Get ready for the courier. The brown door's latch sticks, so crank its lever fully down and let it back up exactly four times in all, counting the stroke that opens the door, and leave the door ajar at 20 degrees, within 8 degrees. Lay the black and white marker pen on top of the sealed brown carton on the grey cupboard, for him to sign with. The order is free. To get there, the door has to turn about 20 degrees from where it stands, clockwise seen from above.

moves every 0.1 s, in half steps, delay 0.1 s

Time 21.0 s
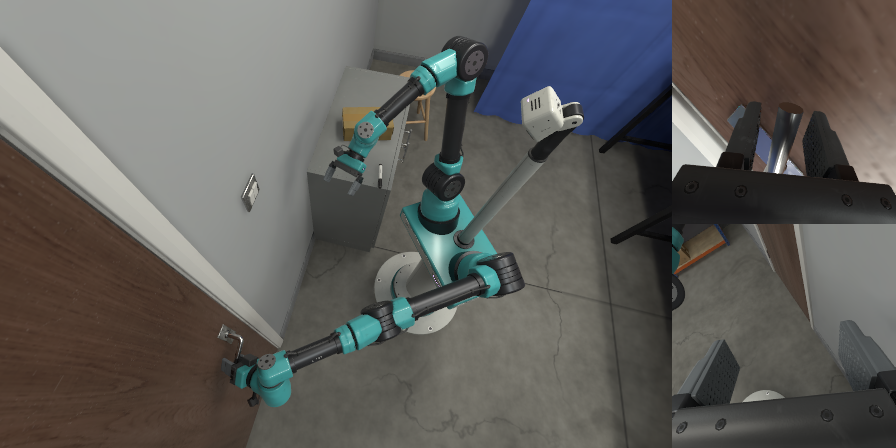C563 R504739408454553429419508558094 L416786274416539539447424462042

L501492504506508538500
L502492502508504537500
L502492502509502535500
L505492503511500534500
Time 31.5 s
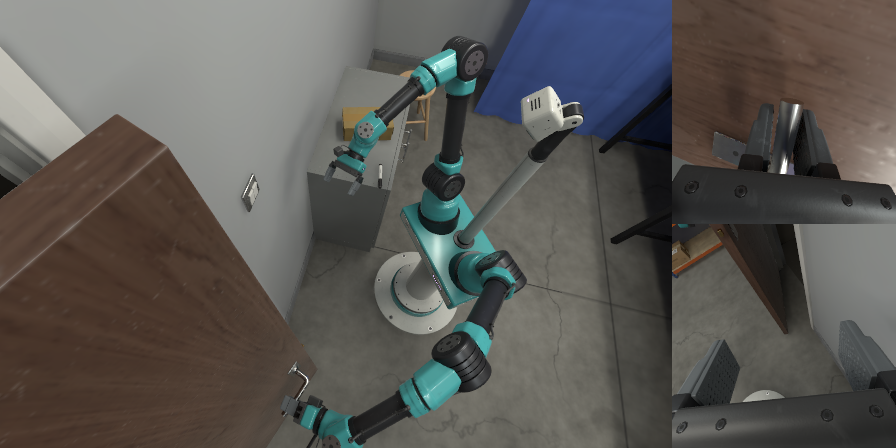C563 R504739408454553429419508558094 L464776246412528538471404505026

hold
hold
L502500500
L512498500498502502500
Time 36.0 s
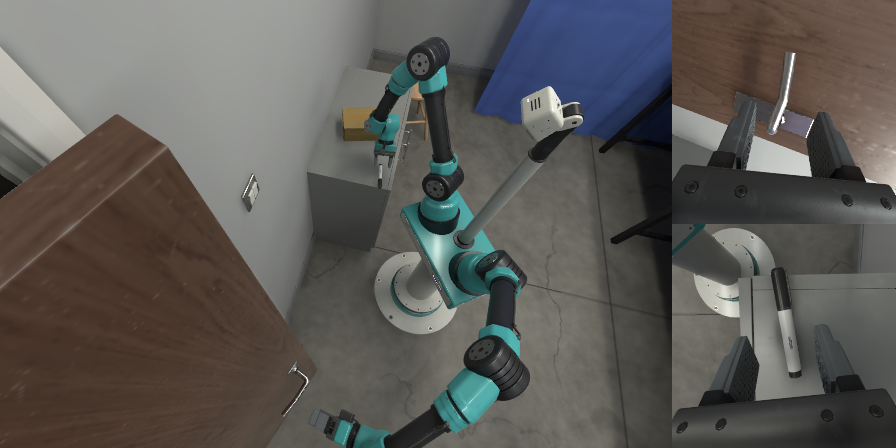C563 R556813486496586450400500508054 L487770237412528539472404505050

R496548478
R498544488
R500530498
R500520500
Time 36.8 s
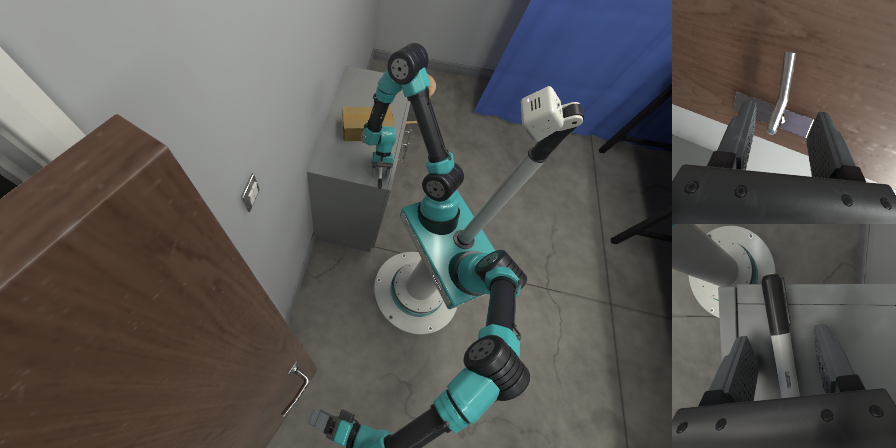C563 R555826481497587450400500507054 L487770237412528539472404505050

R500500500500500500460
R500500500500500500460
R500500500500500500460
hold
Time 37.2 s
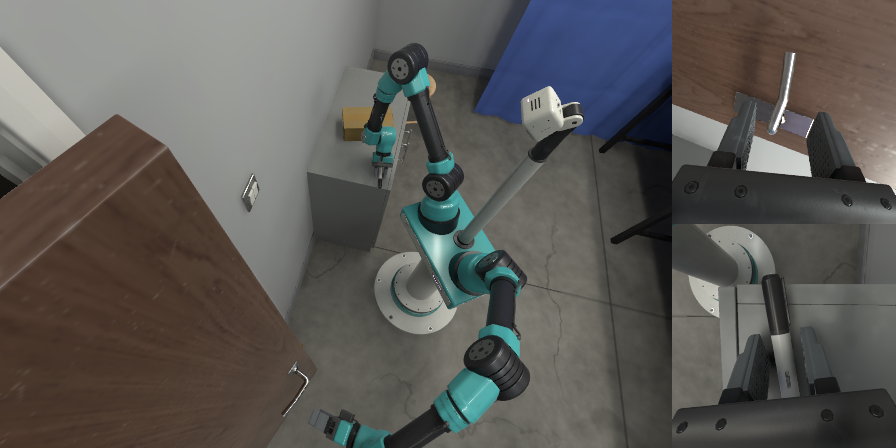C563 R555826481497587450400500507027 L487770237412528539472404505050

hold
hold
hold
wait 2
R500480500
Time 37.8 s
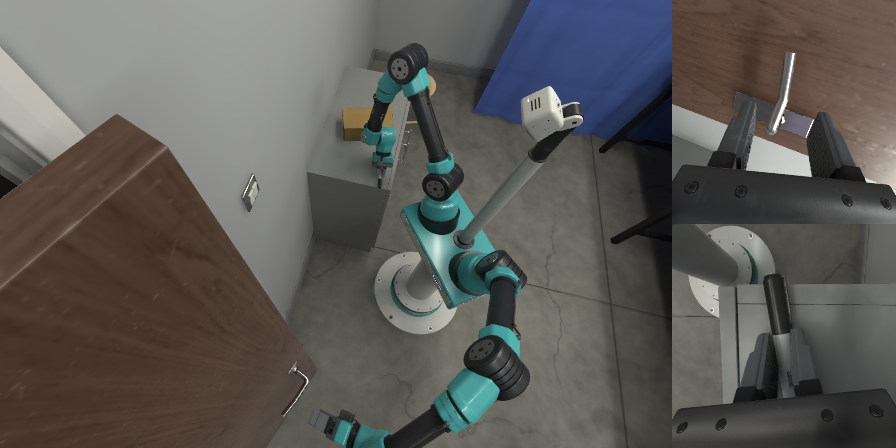C563 R555826481497587450400500507016 L487770237412528539472404505050

R500458500500502500500
R497430505500518500500
R495408513500534500500
R494396528500550500500
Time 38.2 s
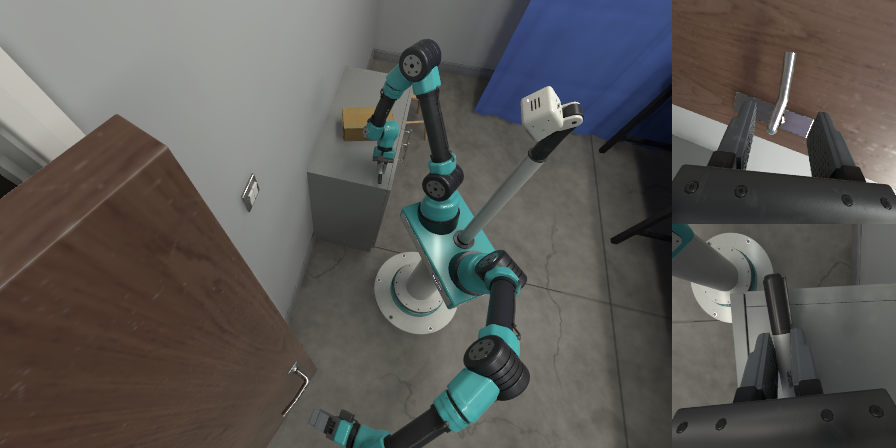C563 R555814482492587451401500516016 L487770237412528539472404505050

R491402545500558500500
R487414566500562500500
R485432585498562500500
R484452601498562502500
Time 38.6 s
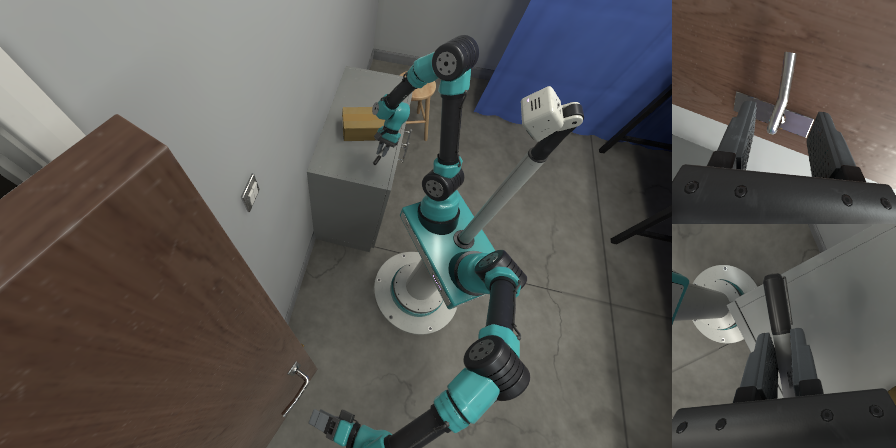C563 R553795493472587459417500556016 L487770237412528539472404505050

R484468610500562502500
R485482615502564500500
R485492615502562500500
R486496617500562500500
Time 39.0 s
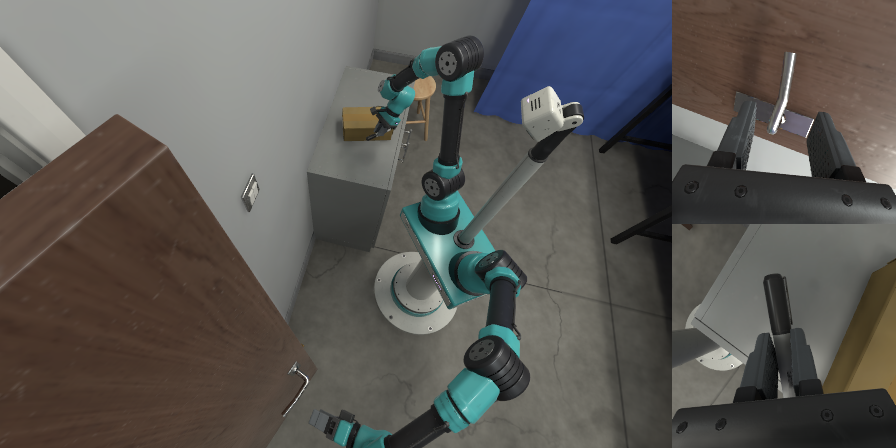C563 R549788517456587476452500588016 L487770237412528539472404505050

R486496617500564500500
R487504615502562500500
R488514611502558500500
R490532590502540502500
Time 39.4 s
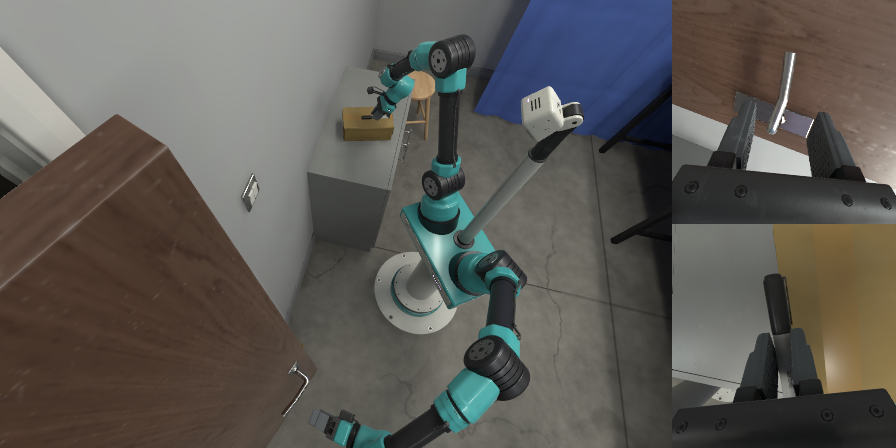C563 R546788542450587498496501600016 L487770237412528539472404505050

R492548567502522502500
R496546538
R497536517
R499518504
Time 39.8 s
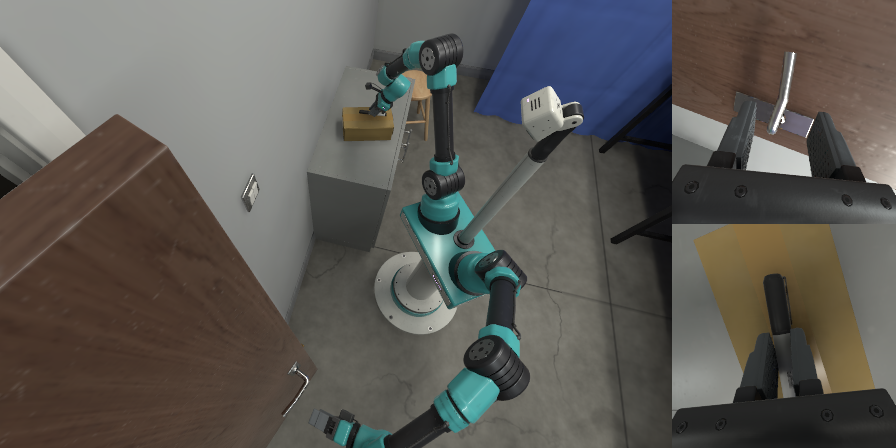C563 R545797555450586506512500599016 L487770237412528539472404505050

R500506502
hold
hold
R500502500
R500506500
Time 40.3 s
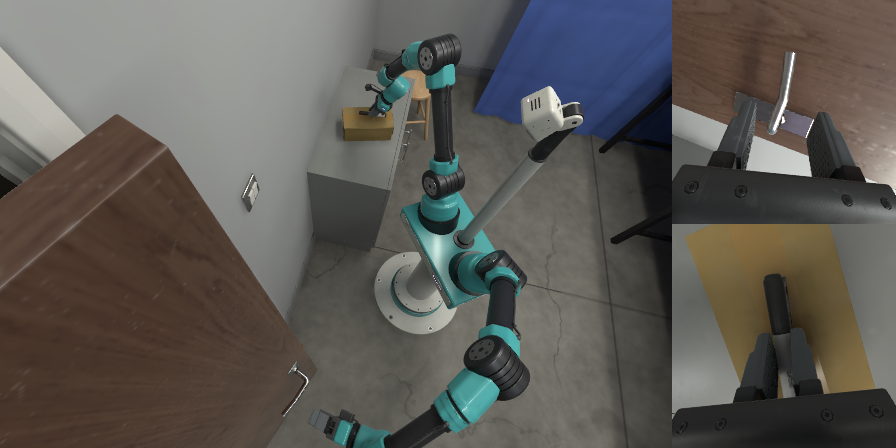C563 R544798555450586506511500599016 L487770237412528539472404505050

R500510500
R500510500
R500510500
R500508500
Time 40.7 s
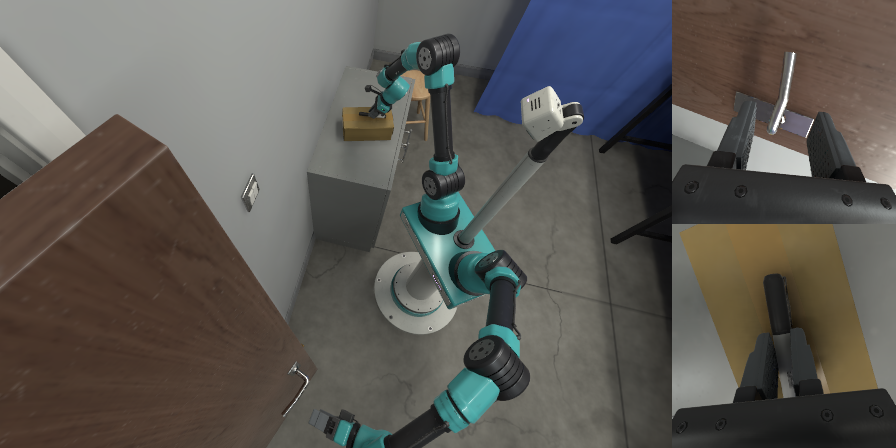C563 R544800555450586506511500599016 L487770237412528539472404505050

R500508500
R500508500
R500508500
R500506498
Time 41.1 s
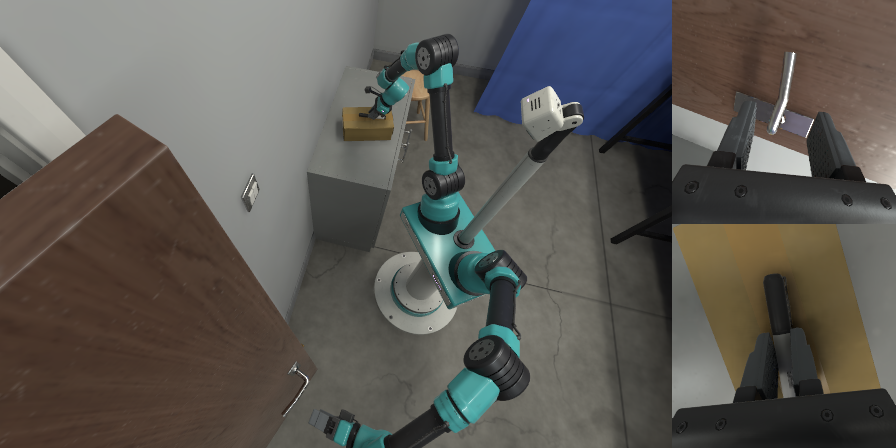C563 R544802555450586506511500599016 L487770237412528539472404505050

R500500500
hold
hold
hold
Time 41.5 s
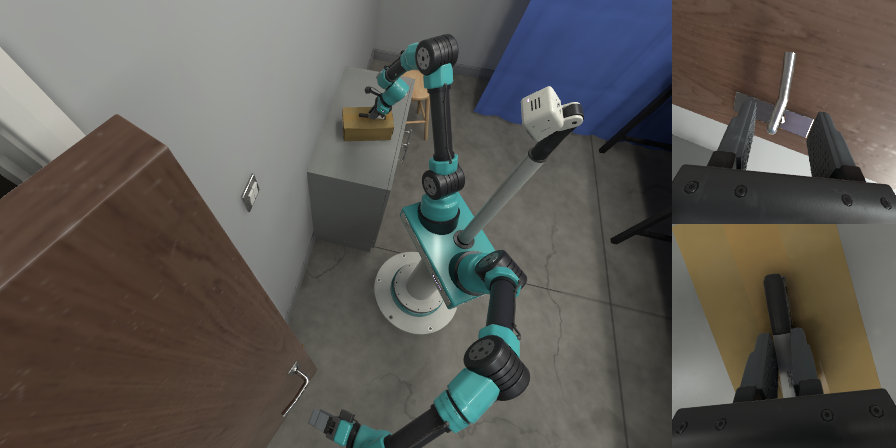C563 R545802555450586506511500599016 L487770237412528539472404505050

hold
hold
R500500498500500500532
hold
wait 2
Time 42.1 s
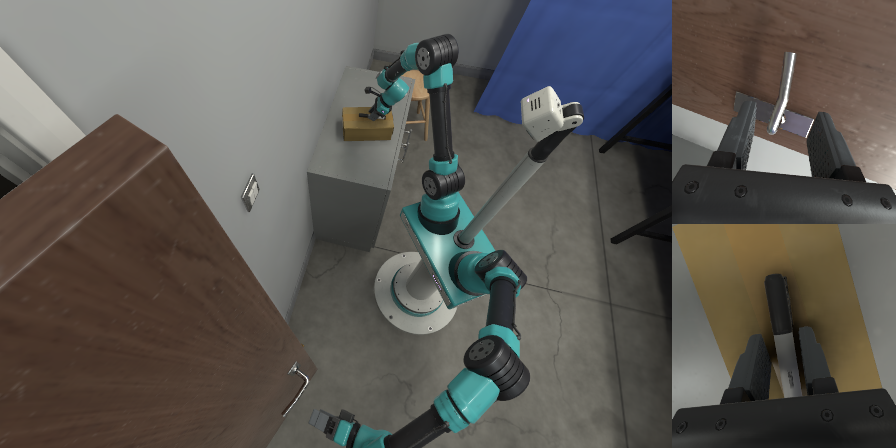C563 R544802555450586506511500599034 L487770237412528539472404505050

hold
hold
hold
R500490500
R500478500
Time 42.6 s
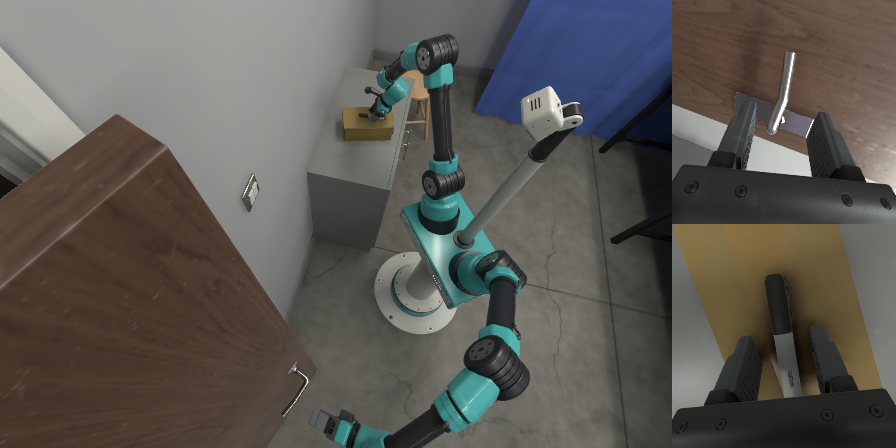C563 R544802555450586506511500599048 L487770237412528539472404505050

R506460499
R514444499
R526436497
R534442497
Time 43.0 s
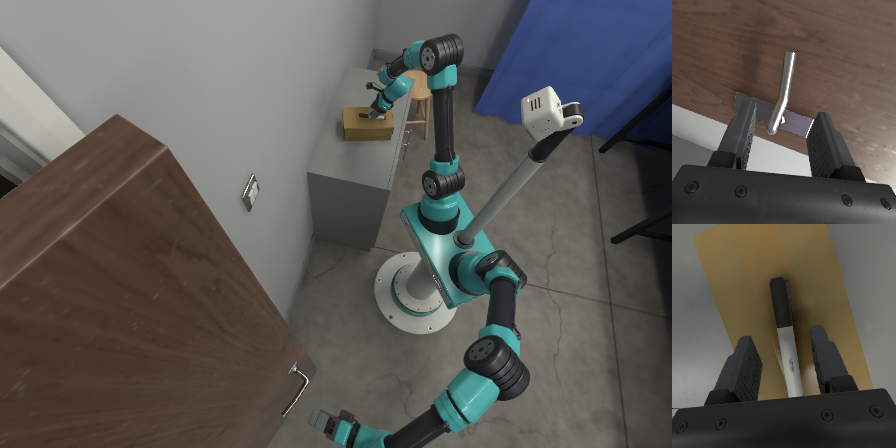C563 R546794555450586506511500599048 L487770237412528539472404505050

R530456496
R522470497
R512484498
hold
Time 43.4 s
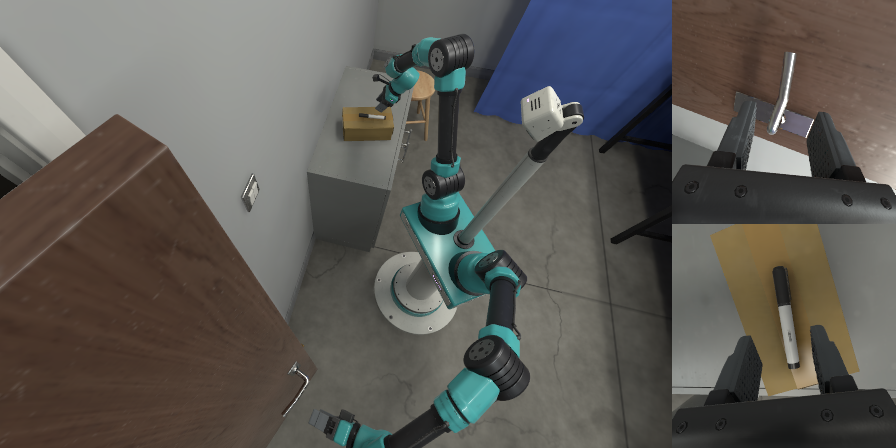C563 R552784554450586506511500599048 L487770237412528539472404505050

hold
hold
hold
hold
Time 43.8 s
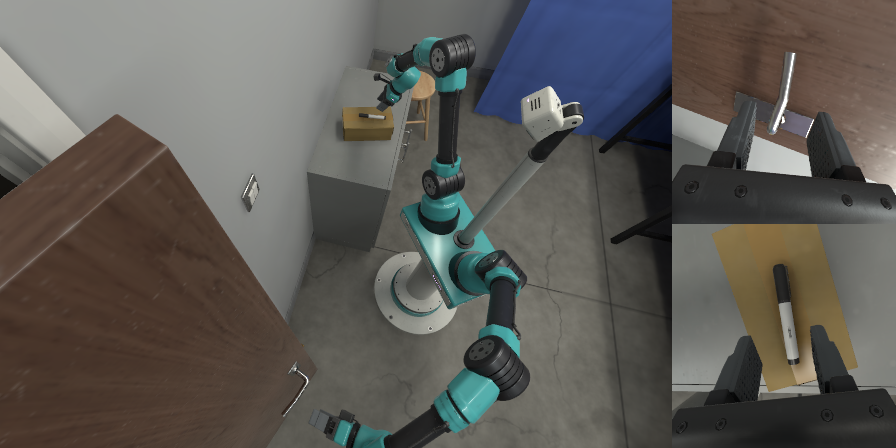C563 R553783554450586506511500599048 L487770237412528539472404505050

hold
hold
hold
hold
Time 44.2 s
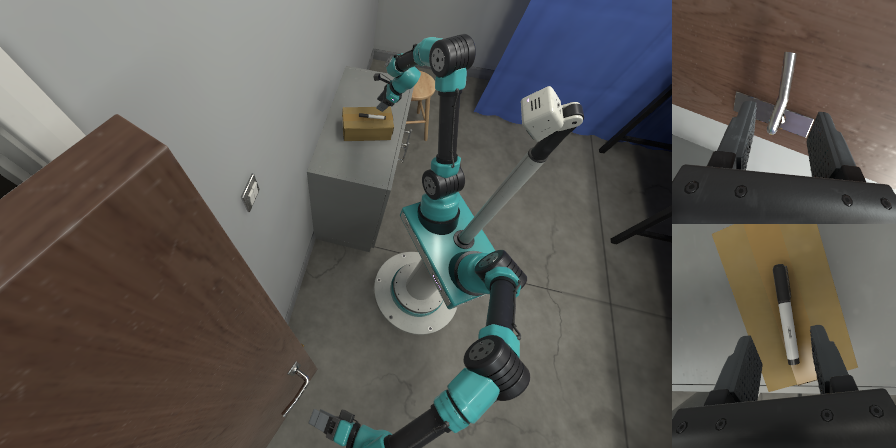C563 R553783554450586506511500599048 L487770237412528539472404505050

done
